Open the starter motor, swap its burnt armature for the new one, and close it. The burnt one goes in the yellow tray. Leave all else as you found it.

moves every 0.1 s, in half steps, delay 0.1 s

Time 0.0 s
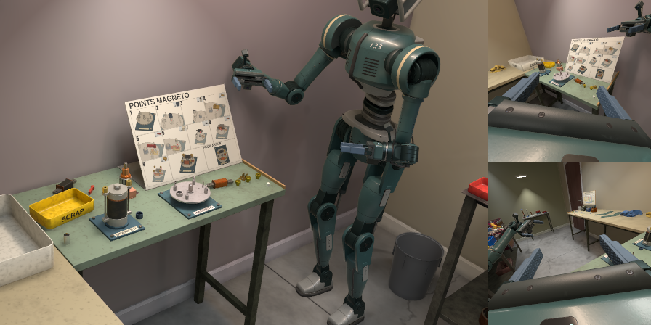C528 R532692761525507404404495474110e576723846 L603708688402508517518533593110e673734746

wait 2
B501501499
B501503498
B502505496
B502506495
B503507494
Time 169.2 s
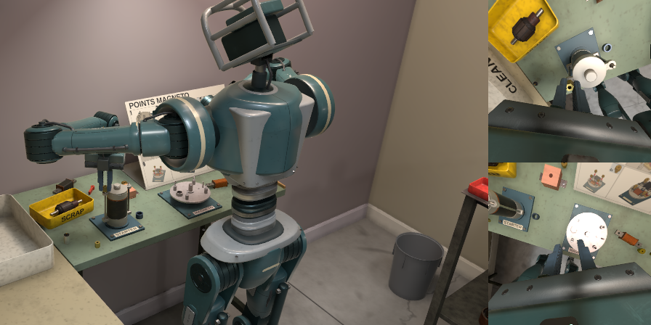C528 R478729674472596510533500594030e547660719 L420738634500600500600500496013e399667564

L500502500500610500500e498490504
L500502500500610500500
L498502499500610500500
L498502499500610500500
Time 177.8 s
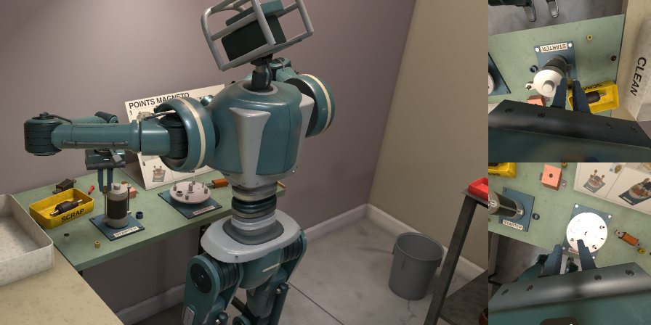C528 R478729674472596510533500594030e547660719 L420738634500600500404500474013e398662565

L499498502500534500500
hold
hold
L499498502500500500510
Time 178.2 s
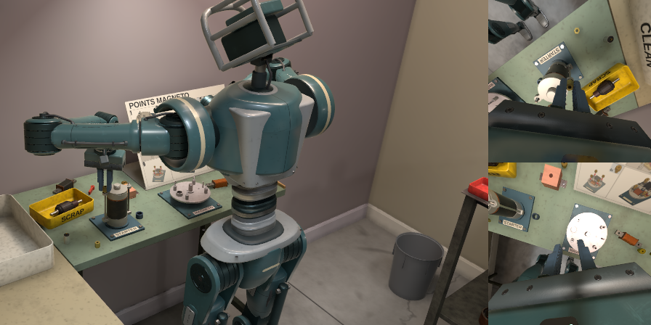C528 R478729674472596510533500594030e547660719 L420738634500600500400500505013e398662565

L499498502500500500508
hold
L501500498
L501500498500492500500
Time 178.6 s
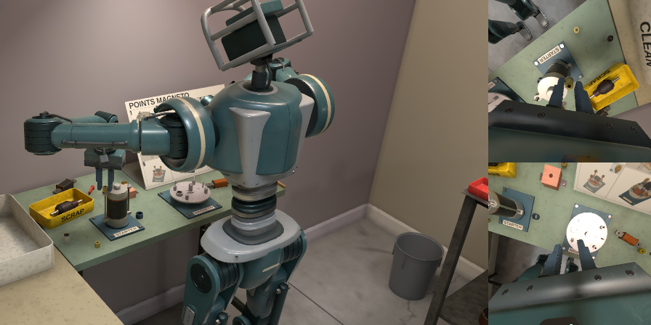C528 R478729674472596510533500594030e547660719 L420738634500600500400500506021e398662565

L500500500500464500500
L500502500500432500500e500498504
L500502500500408500500
L500500500500394500500
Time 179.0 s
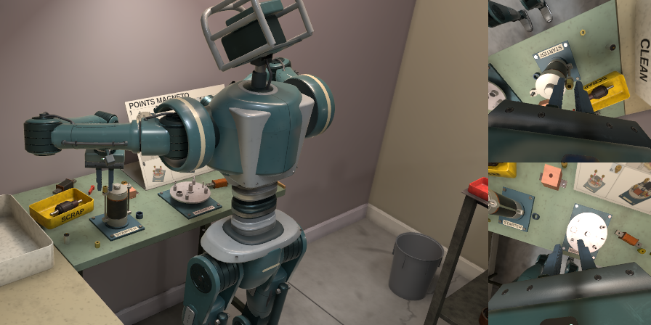C528 R478729674472596510533500594030e547660719 L420738634500600500402500479021e398662565

L501500498500388500500
L500500500500388500500
L500500500500388500500e500500500
L500500500500388500500
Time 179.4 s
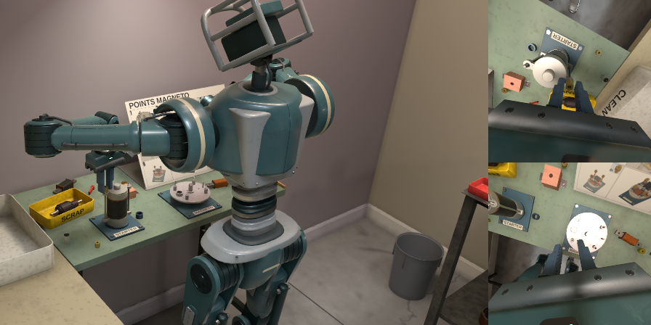C528 R478729674472596510533500594030e547660719 L420738634500600500448500415021e398664565

L500500500500388500500
L500500500500388500500
L500500500500388500500
L500500500500388500500
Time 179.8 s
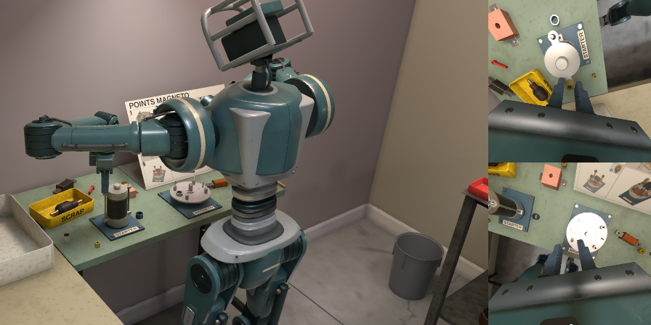C528 R478729674472596510533500594030e547660719 L420738634500600499528499404021e398665565

L500500500500388500500e500500500
L500500500502388501500
L500500500502388501500
L500500500500390500500
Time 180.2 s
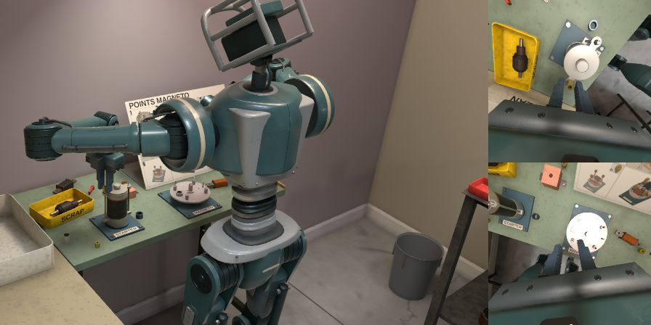C528 R478729674472596510533500594030e547660719 L420738634500600500590500457021e399666564

L500502500500388500500
L500500500500388500500
L500500500500388500500e500500500
L500500500500388500500
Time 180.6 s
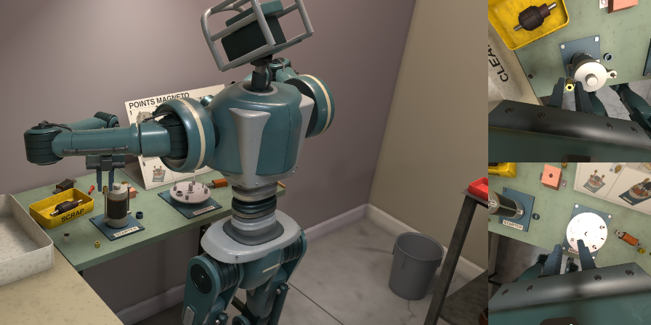C528 R478729674472596510533500594030e547660719 L420738634500600500592500538021e399668564

L500500500500388500500
L500500500500390500500
L500500500500390500500
L500500500500390500500
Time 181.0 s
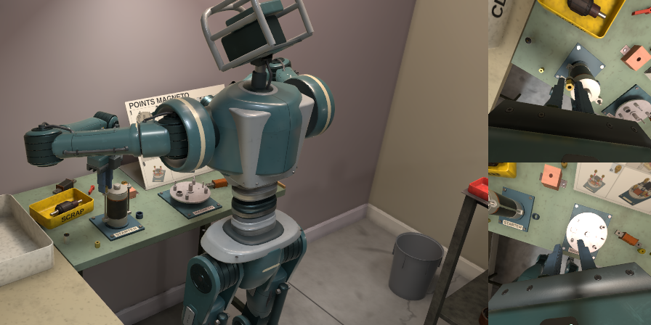C528 R478729674472596510533500594030e547660719 L420738634500600500534500594021e399669563

L500502500500398500500e500502500
L500502500500414500500
L500500500500450500500
L500500500500482500500
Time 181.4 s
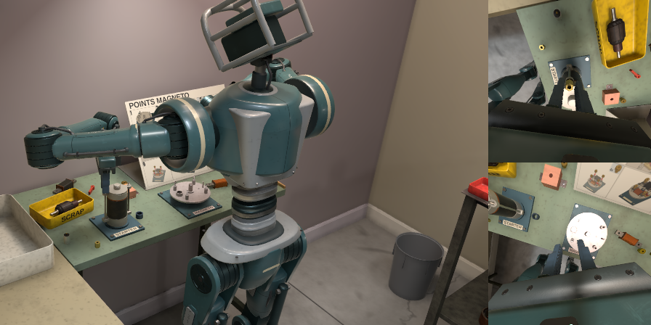C528 R478729674472596510533500594030e547660719 L420738634500600500461500592021e399670563

hold
hold
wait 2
L500500500500500500480
hold
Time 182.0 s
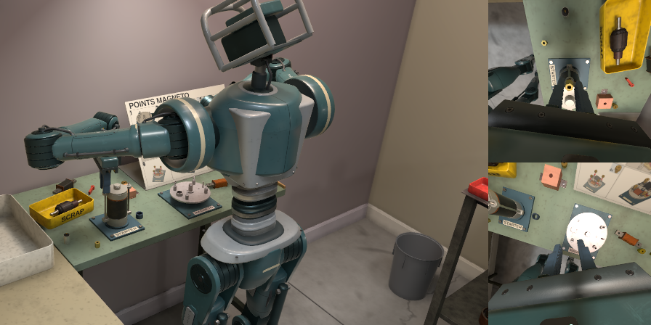C528 R478729674472596510533500594030e547660719 L420738634500600500454500589021e399670563

hold
hold
hold
hold
L500500500500520500500
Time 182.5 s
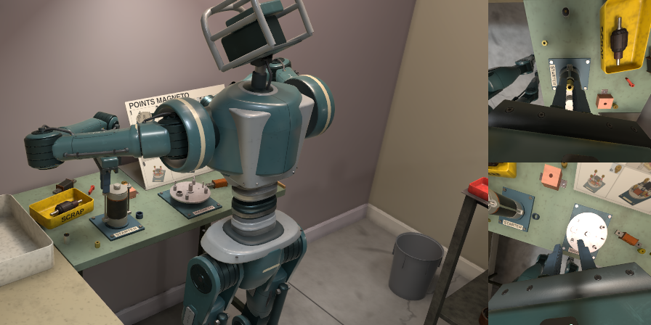C528 R478729674472596510533500594030e547660719 L420738634500600500454500589013e399670563

L500500500500554500500
L500500500500582500500
L500500500500600500500
L500500500500610500500e498488504
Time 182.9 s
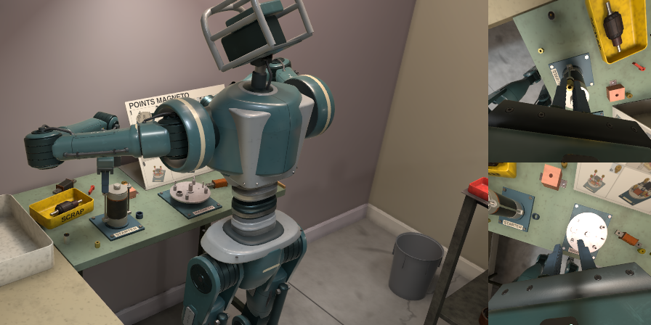C528 R478729674472596510533500594030e547660719 L420738634500600500487500599013e399670563

L500500500500610500500
L500498500500612500500
L500498500500612500500
L500498500500612500500
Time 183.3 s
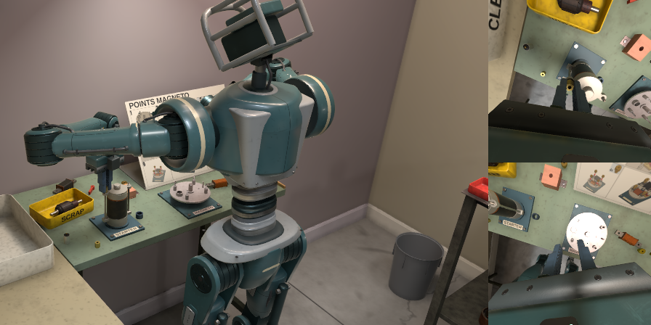C528 R478729674472596510533500594030e547660719 L420738634500600500564500577013e399668564

L500498500500612500500e498488504
L500498500500614500500
L500498500500612500500
L500498500500610500500
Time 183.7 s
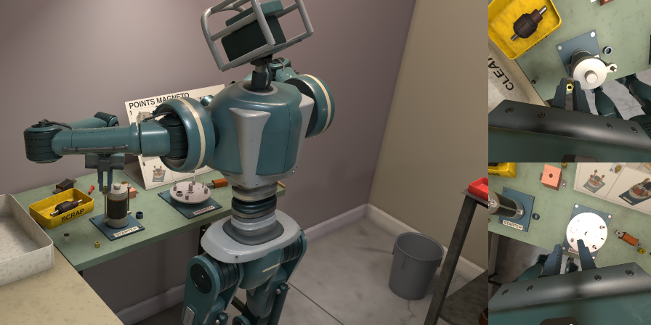C528 R478729674472596510533500594030e547660719 L420738634500600500600500503013e399667564

L500498500500610500500
L500498500500612500500
L498498499500614500500e499488506
L498498499500612500500
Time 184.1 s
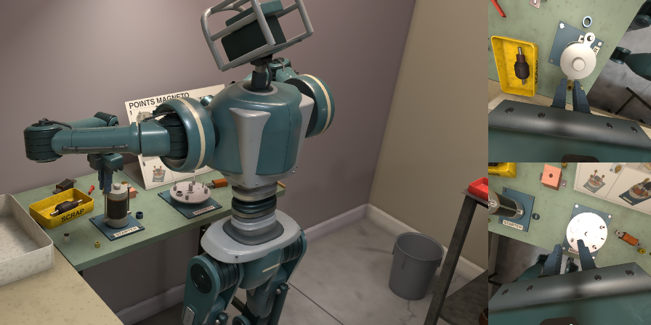C528 R478729674472596510533500594030e547660719 L420738634500600500569500428013e399666564

L498498499500612500500
L498498499500612500500
L497498501500612500500
L497498501500612500500e499490506
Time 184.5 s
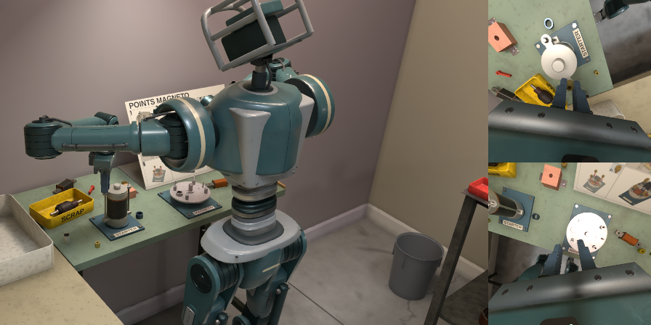C528 R478729674472596510533500594030e547660719 L420738634500600500493500400013e398664565

L497498501500612500500
L497498501500614500500
L497498501500614500500
L497498501500606500500
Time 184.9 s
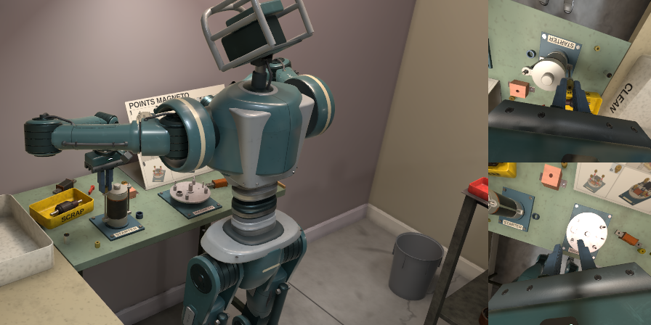C528 R478729674472596510533500594030e547660719 L420738634500600500421500438013e398663565

L497498501500596500500e499492502
L499498502500568500500
L499498502500532500500
hold
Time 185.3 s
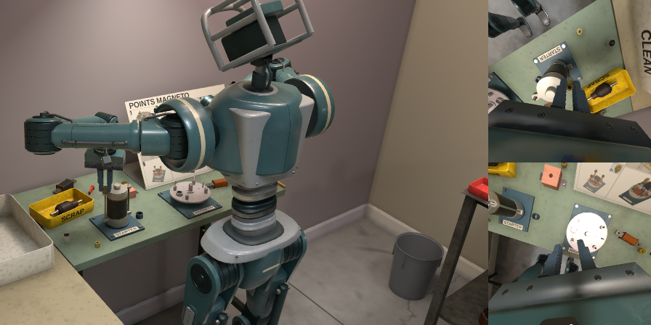C528 R478729674472596510533500594030e547660719 L420738634500600500400500502013e398662565

hold
L499498502500500500510
L499498502500500500508
L500498500
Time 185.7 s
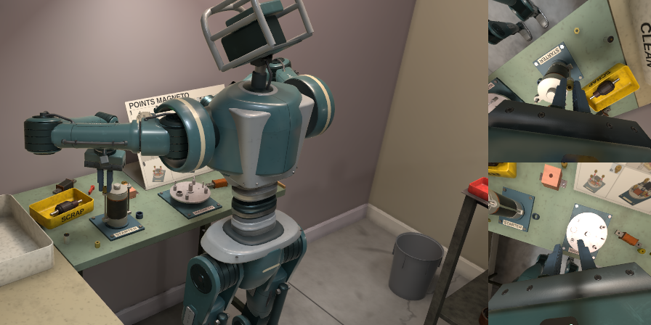C528 R478729674472596510533500594030e547660719 L420738634500600500400500506017e398662566

hold
L501500498500494500500
L501500498500464500500
L500502500500432500500
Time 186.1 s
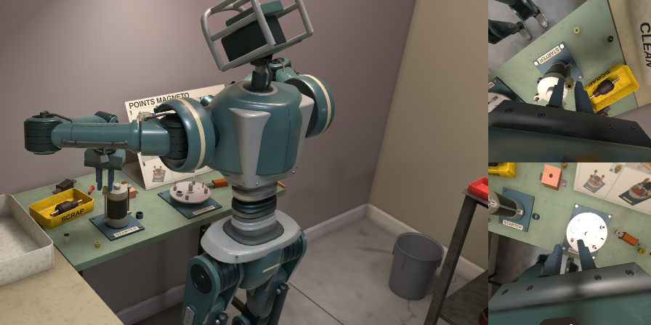C528 R478729674472596510533500594030e547660719 L420738634500600500400500504021e398662565

L500502500500406500500e500502500
L500500500500394500500
L500500500500390500500
L500500500500388500500
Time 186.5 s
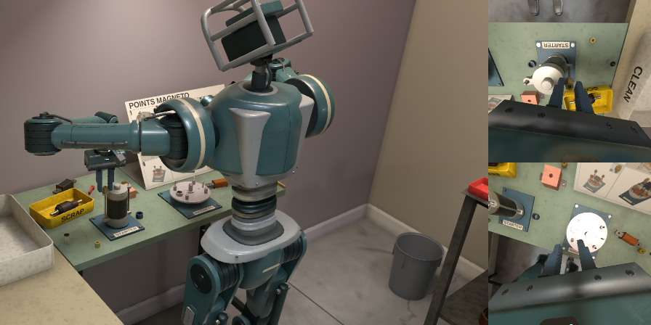C528 R478729674472596510533500594030e547660719 L420738634500600500417500444021e398663565

L500500500500388500500
L500500500500388500500e500500500
L500500500500388500500
L500500500502388501500
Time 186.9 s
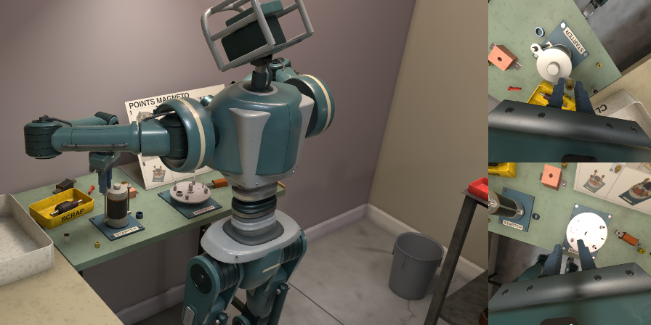C528 R478729674472596510533500594030e547660719 L420738634500600499486499401021e398664565

L500502500500388500500
L500500500500386500500
L500500500500388500500e500500500
L500500500500390500500
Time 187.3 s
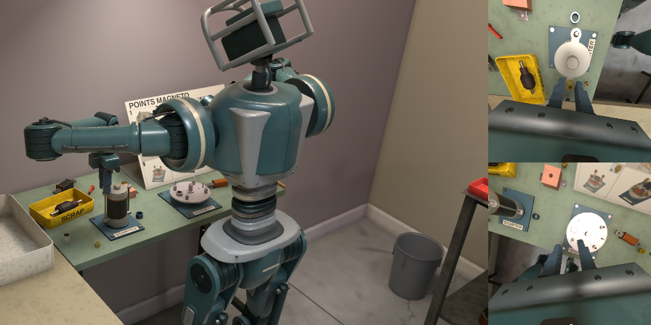C528 R478729674472596510533500594030e547660719 L420738634500600500565500424021e399666564

L500500500500388500500
L500500500500388500500
L500500500500388500500
L500500500500388500500
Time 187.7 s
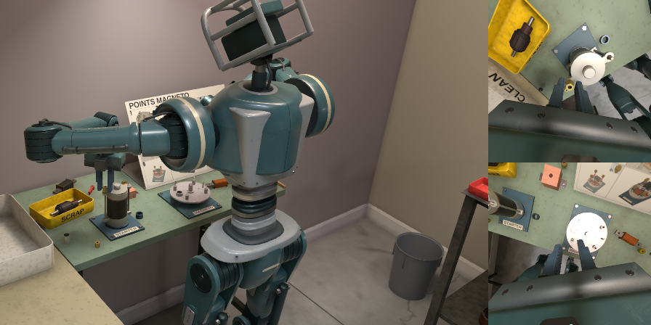C528 R478729674472596510533500594030e547660719 L420738634500600500600500497021e399667564

L500502500500388500500e500502500
L500500500500388500500
L500500500500388500500
L500500500500388500500
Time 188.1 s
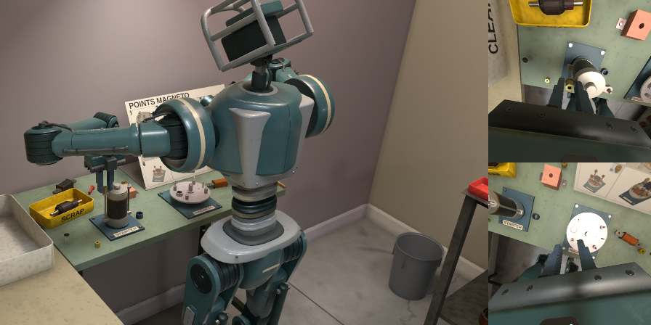C528 R478729674472596510533500594030e547660719 L420738634500600500569500572021e399668564

L500500500500388500500
L500500500500390500500
L500500500500398500500e501504498
L500500500500416500500
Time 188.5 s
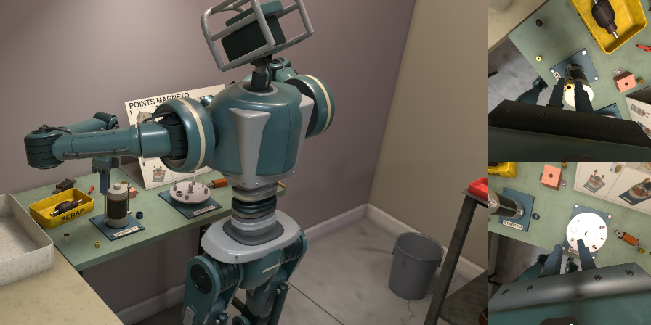C528 R478729674472596510533500594030e547660719 L420738634500600500494500600021e399670563

R500500500 L500500500500450500500
L500502500498482499500
L500500500
L500500500500500500500
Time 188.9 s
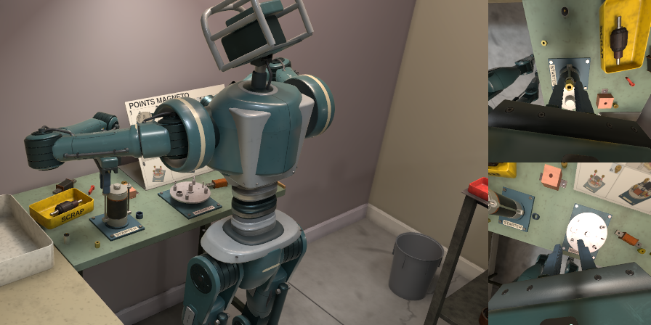C528 R478729674472596510533500594030e547660719 L420738634500600500455500589021e399671563

L500500500502500501480
hold
hold
hold
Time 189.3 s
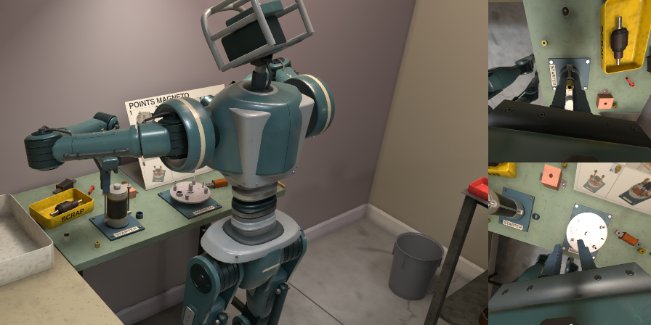C528 R478729674472596510533500594030e547660719 L420738634500600500454500589013e399671563

L500500500500506500500
L500500500500536500500
L500500500500568500500
L500500500500592500500e498490504
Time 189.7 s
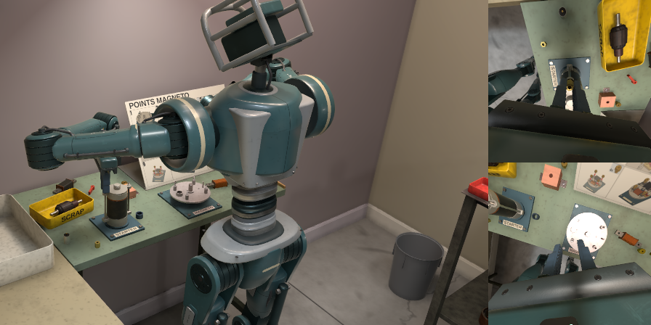C528 R478729674472596510533500594030e547660719 L420738634500600500465500594013e399671563

L500500500500606500500
L500500500500610500500
L500500500500612500500
L500500500500612500500e498490504
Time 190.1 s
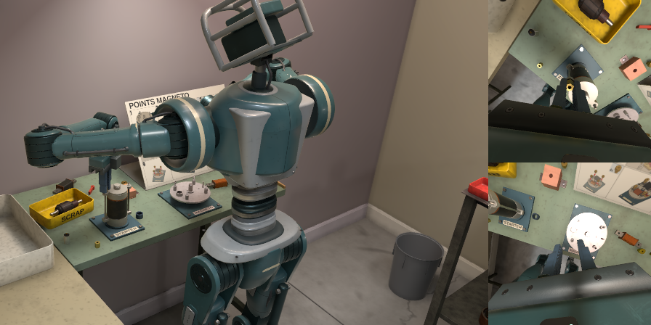C528 R478729674472596510533500594030e547660719 L420738634500600500537500593013e399669563

L500500500500612500500
L500500500500612500500
L500500500500612500500
L500500500500612500500e497488501
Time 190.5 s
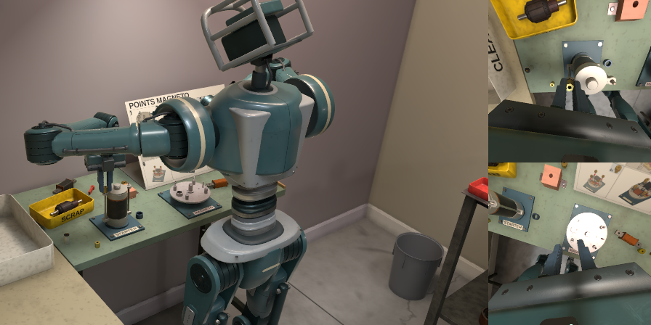C528 R478729674472596510533500594030e547660719 L420738634500600500594500534013e399668564

L500498500500614500500
L500498500500612500500
L500498500502610501500
L500498500500612500500
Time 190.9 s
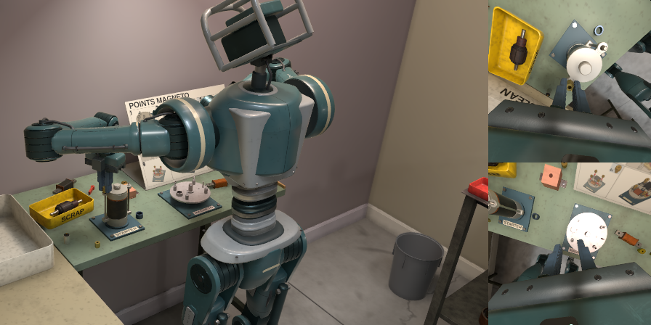C528 R478729674472596510533500594030e547660719 L420738634500600499589500453013e399666564

L500498500500614500500
L498498499500614500500e499490502
L498498499500612500500
L498498499500610500500
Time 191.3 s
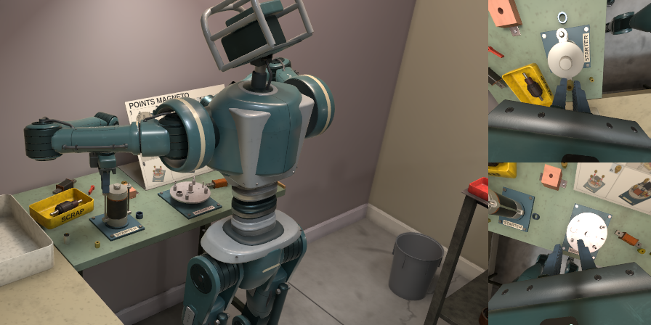C528 R478729674472596510533500594030e547660719 L420738634500600500524500403013e398665565

L497498501500612500500
L499498502500612500500e498488504
L499498502500612500500
L497498501500614500500
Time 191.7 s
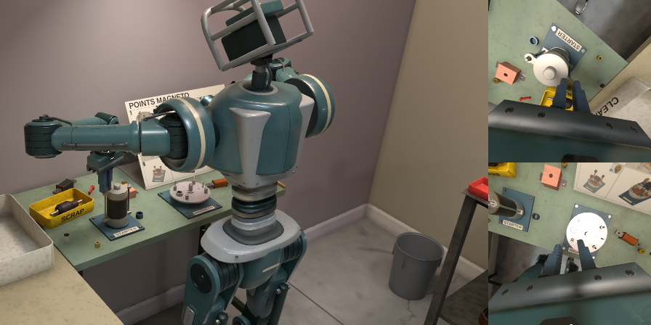C528 R478729674472596510533500594030e547660719 L420738634500600500445500417013e398663565

L498498499500612500500
L498498499500600500500
L499498502500584500500
L499498502500550500500
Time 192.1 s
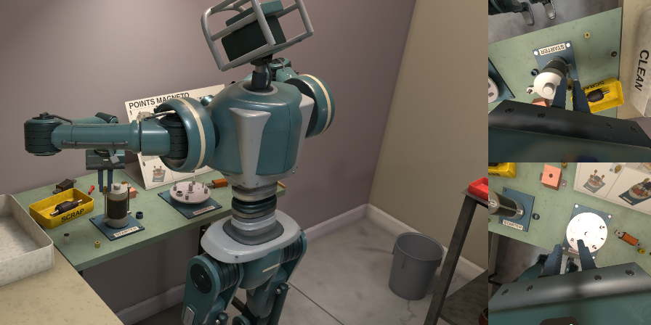C528 R478729674472596510533500594030e547660719 L420738634500600500402500482013e398663565

hold
L500498500500502500500
hold
L499498502500500500510
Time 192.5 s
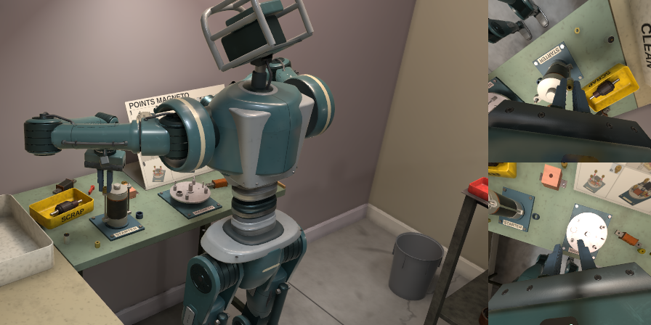C528 R478729674472596510533500594030e547660719 L420738634500600500400500504013e398663565

L499498502500500500508
hold
L501500498
L501500498500494500500e500494504
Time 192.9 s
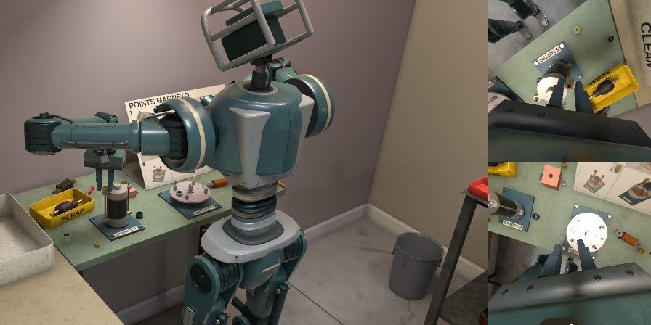C528 R478729674472596510533500594030e547660719 L420738634500600500400500505021e398662565

L501500498500464500500
L500500500500432500500
L500500500500406500500
L500500500500394500500
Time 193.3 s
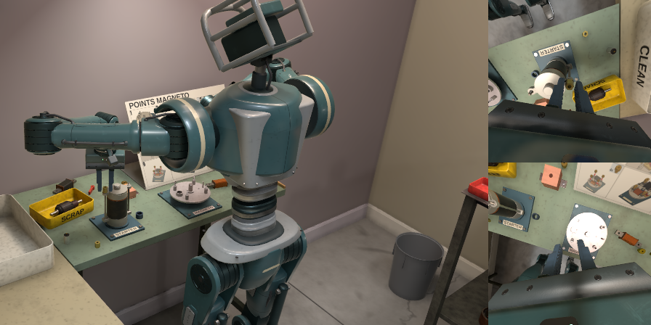C528 R478729674472596510533500594030e547660719 L420738634500600500405500470021e398662565

L500502500501390498500e501504498
L500500500501388498500
L500500500500388500500
L500500500500388500500
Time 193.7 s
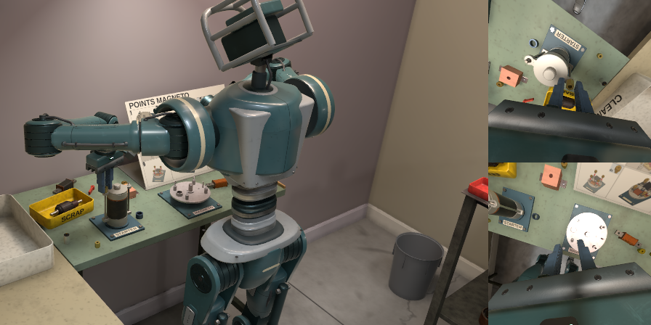C528 R478729674472596510533500594030e547660719 L420738634500600500458500409021e398663565

L500500500500390500500
L500500500500390500500e500500500
L500500500500386500500
L500500500500386500500
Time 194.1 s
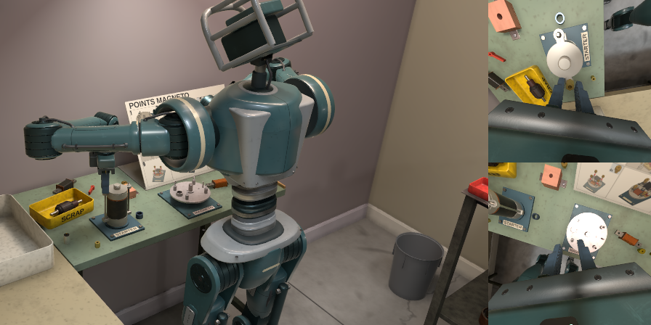C528 R478729674472596510533500594030e547660719 L420738634500600500538500408021e398665565

L501502498500388500500
L500500500500388500500
L500500500500388500500e500502500
L500500500500390500500
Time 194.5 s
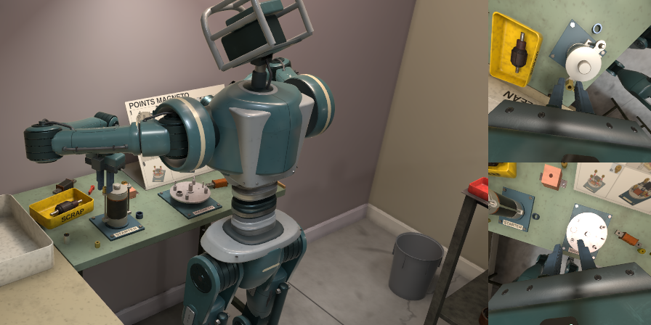C528 R478729674472596510533500594030e547660719 L420738634500600500594500467021e399667564

L500500500500388500500
L500500500500388500500
L500500500500388500500
L500500500500390500500e500502496
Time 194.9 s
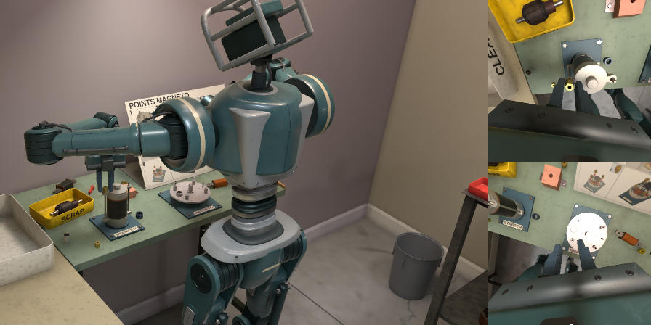C528 R478729674472596510533500594030e547660719 L420738634500600500587500548021e399668564

L500500500500390500500
L500500500500388500500
L500500500500388500500
L500500500500388500500e501502503
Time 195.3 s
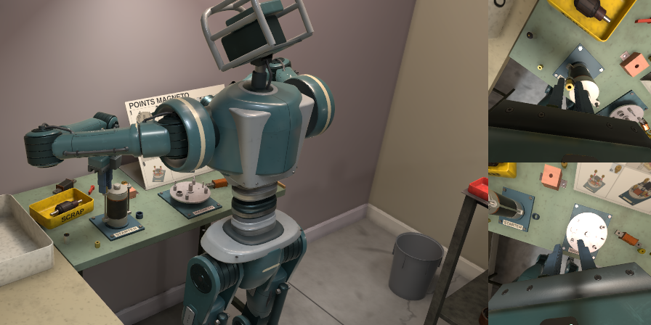C528 R478729674472596510533500594030e547660719 L420738634500600500523500597021e399669563

L500500500500400500500
L500500500500416500500
L500500500500450500500
L500500500500482500500
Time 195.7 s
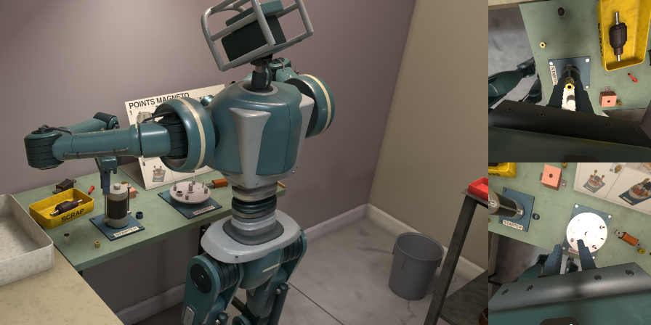C528 R478729674472596510533500594030e547660719 L420738634500600500457500590021e399670563

L500500500
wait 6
L500500500500500500480
hold
hold
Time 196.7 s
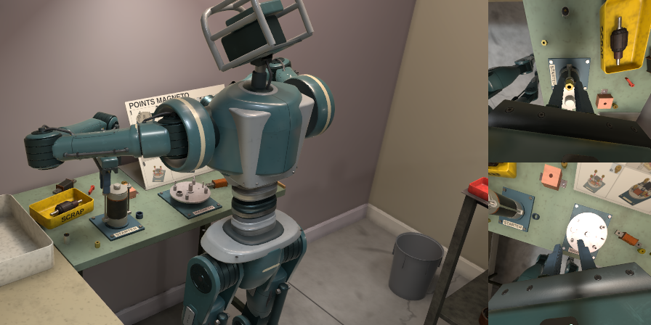C528 R478729674472596510533500594030e547660719 L420738634500600500454500589017e399670563

hold
L499500502500514500500
L499500502500542500500
L499500502500572500500
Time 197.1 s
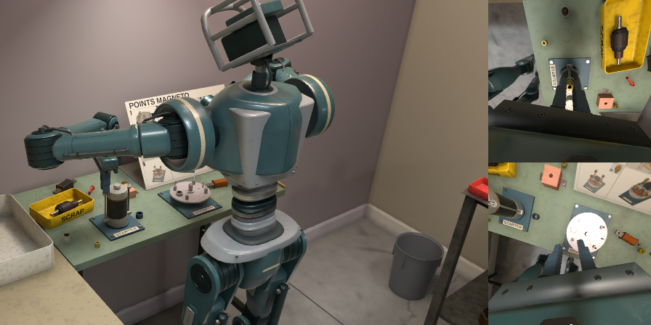C528 R478729674472596510533500594030e547660719 L420738634500600500457500590013e399670563

L497500501500596500500
L497500501500608500500e498490504
L497500501500612500500
L499500502500612500500
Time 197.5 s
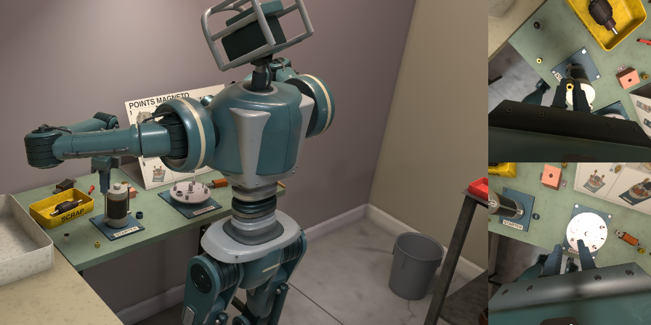C528 R478729674472596510533500594030e547660719 L420738634500600500521500598013e399669563

L497500501500612500500
L497500501500614500500e498490504
L497500501500612500500
L497500501500612500500
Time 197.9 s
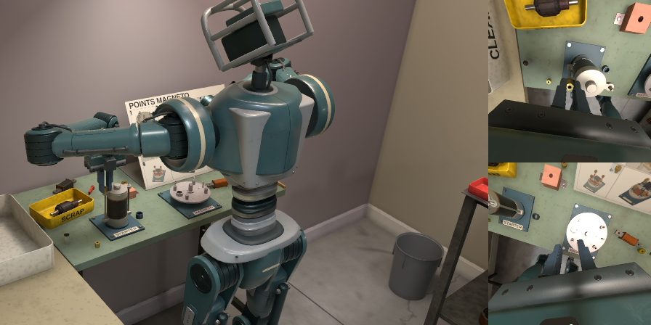C528 R478729674472596510533500594030e547660719 L420738634500600500587500550013e399668564

L497500501500612500500
L497500501500612500500
L497500501500614500500e497486501
L497500501500612500500
